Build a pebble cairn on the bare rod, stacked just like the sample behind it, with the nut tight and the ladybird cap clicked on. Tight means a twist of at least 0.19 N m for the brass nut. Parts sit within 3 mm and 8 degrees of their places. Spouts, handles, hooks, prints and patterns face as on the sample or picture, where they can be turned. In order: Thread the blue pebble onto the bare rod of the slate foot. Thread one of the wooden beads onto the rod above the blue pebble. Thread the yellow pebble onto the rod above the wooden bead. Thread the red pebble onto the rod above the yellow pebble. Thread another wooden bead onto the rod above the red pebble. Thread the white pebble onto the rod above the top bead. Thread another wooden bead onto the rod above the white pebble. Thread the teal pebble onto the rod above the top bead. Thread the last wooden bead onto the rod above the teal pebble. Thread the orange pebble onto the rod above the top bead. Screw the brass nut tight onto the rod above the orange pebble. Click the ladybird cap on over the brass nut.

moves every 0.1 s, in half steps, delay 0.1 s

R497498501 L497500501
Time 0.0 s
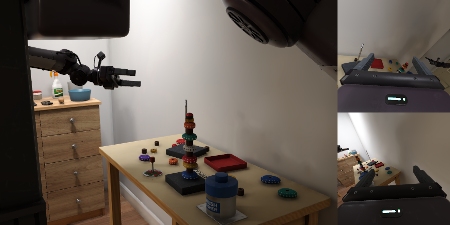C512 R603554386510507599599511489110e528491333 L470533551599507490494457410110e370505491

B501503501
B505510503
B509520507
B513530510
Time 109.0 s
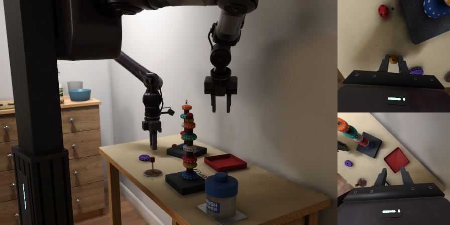C512 R546563541508593537598500479040e539473445 L480610593500600500531500405025e424499619

L519404495
L528402493
L533404492
L537404493
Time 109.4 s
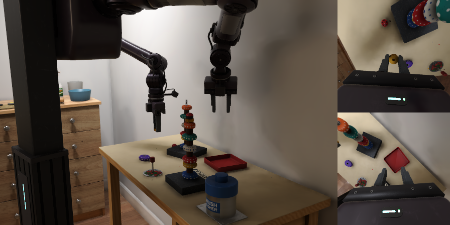C512 R546563541508593537598500479040e539473445 L486589592500600500531500405025e427488622

L536404491e530450497
L536404491e536430494
L537402493e537412490
L539406491e539404482
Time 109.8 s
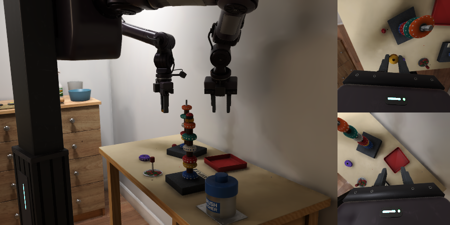C512 R546563541508593537598500479040e539473445 L495567590500600500531500405025e434473621

L544416490e542404470
L546430491e544416459
L543454491e536450464
L537480493
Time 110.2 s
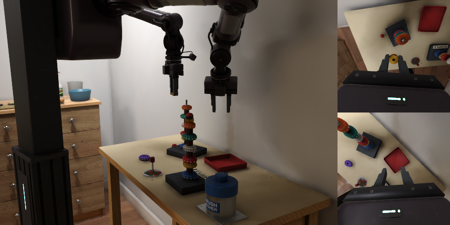C512 R546563541508593537598500479040e539473445 L505553588500600500531500405025e442456614

L541500495
L545512492
L534520490
L520522494
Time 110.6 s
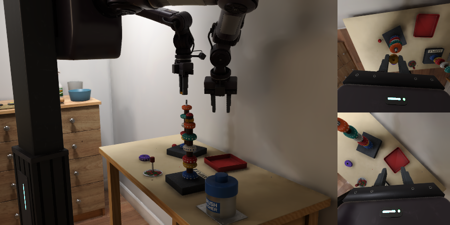C512 R546563541508593537598500479040e539473445 L515555586500600500531500405025e449458608

L507514497
hold
hold
hold
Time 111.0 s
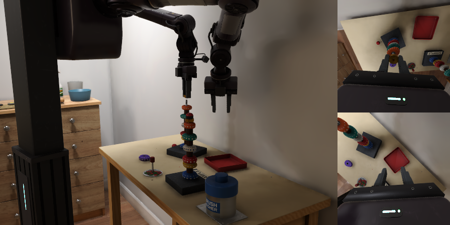C512 R546563541508593537598500479040e539473445 L516557586500600500531500405025e450460607

hold
L497500501
hold
L494498501
hold
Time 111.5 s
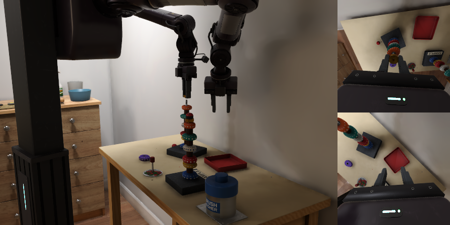C512 R546563541508593537598500479040e539473445 L516557586500600500531500405025e450460607

hold
hold
L498504499
L498512499
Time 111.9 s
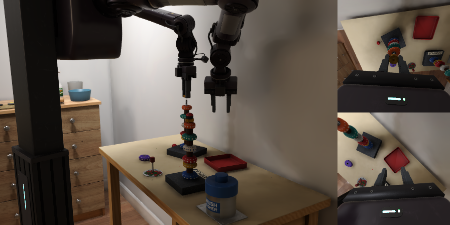C512 R546563541508593537598500479040e539473445 L516557586500600500531500405025e450460607

L496516500
L496514500
hold
hold
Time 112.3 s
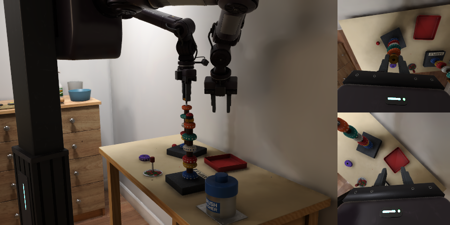C512 R546563541508593537598500479040e539473445 L516560586500600500531500405025e450462607

hold
L497506498
L497516498
L497520501
L497516501
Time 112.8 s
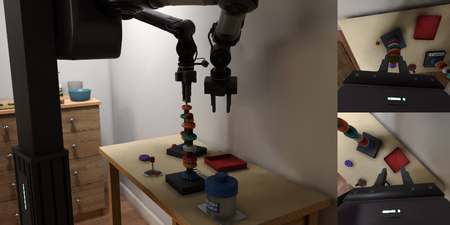C512 R546563541508593537598500479040e539473445 L516563586500600500531500405025e451463606

L496508500
hold
hold
L497504501500524500500
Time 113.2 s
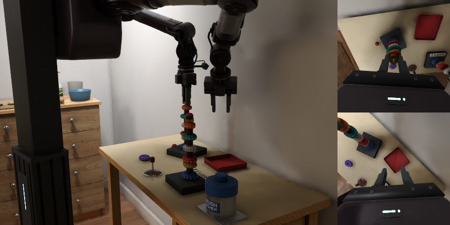C512 R546563541508593537598500479040e539473445 L516564586500600500531500405025e451464606

L497504501500550500500
L497502501501572498500
L497502501501588498500
L497502501500596500500
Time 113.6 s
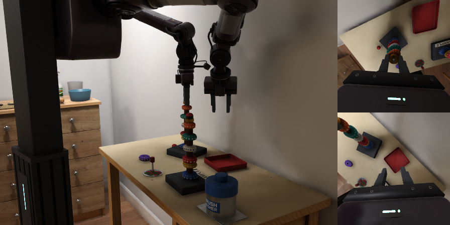C512 R546563541508593537598500479040e539473445 L516564586500600500490500401025e452460605

L497502501500598500500
L496502500501598498500
L496502500500598500500
L496502500500598500500e505496491
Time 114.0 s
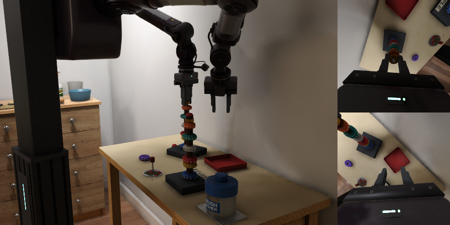C512 R546563541508593537598500479040e539473445 L516564586500600500426500433025e453454601

L496502500500600500500
L496500500500600500500
L496500500500596500500
L496500500500578500500e507490485
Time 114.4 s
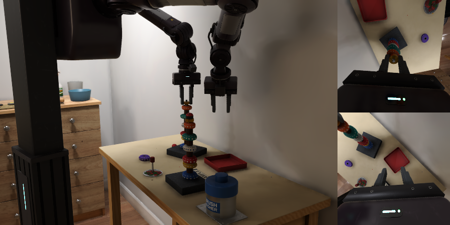C512 R546563541508593537598500479040e539473445 L516564586500600500400500502025e454450598

L496500500500558500500
L496500500500532500500
hold
hold
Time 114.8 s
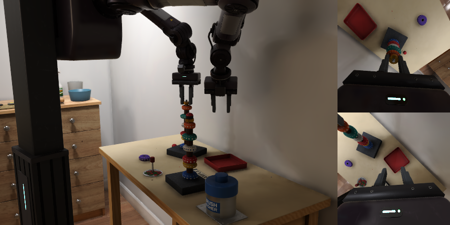C512 R546563541508593537598500479040e539473445 L516564586500600500407500537025e455449597

L496500500500500500514
hold
hold
hold
hold
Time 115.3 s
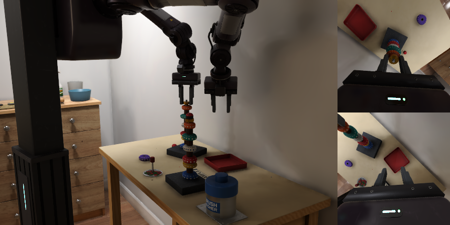C512 R546563541508593537598500479040e539473445 L516564586500600500407500538039e455449597

hold
L498498499498496499500
L498498499498476499500
L497498501500452500500
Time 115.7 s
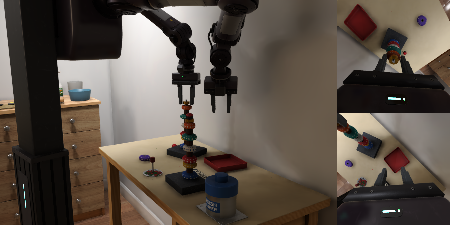C512 R546563541508593537598500479040e539473445 L516564586500600499405500530039e454450598

L496498502500426500500
L496500500500408500500
L496500500500400500500
L497498501500398500500
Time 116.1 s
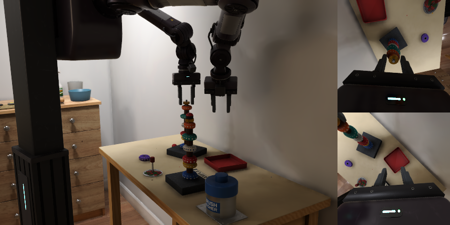C512 R546563541508593537598500479040e539473445 L516564586500600500406500466039e453455602

L497498501500398500500
L496498500500400500500
L497498501500398500500
L497498501500398500500
